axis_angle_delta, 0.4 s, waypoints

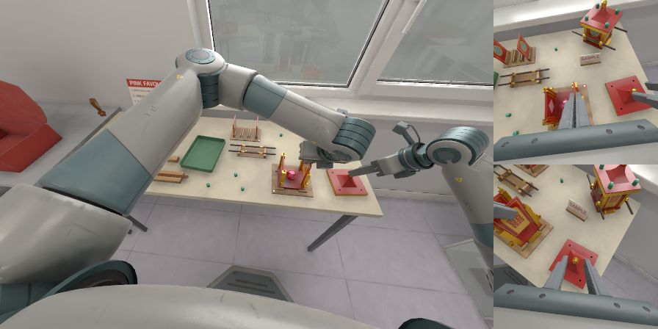R 553 -335 91, 40 23 -89, 49 -87 0, 40. L 546 -150 127, 53 2 -85, 4 -100 0, 3. Base. Camera 131 9 569, 63 10 -77, 15 -99 0

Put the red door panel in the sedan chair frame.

right position: 0.0 0.0 0.0
left position: -0.1 0.0 -3.4; rotation: -0.67 -0.10 -0.74 0.1; gripper: 0.0
base: 0.0 0.0 0.0
